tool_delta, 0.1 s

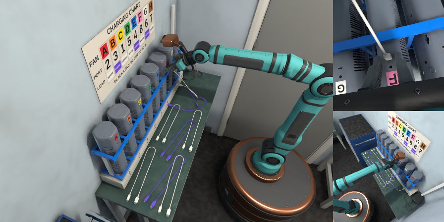R 11 728 952, -72 64 28, -37 0 -93, 25. Camera 1833, 0 75 66, 100 0 0

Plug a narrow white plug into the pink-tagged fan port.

R500500499500500500497
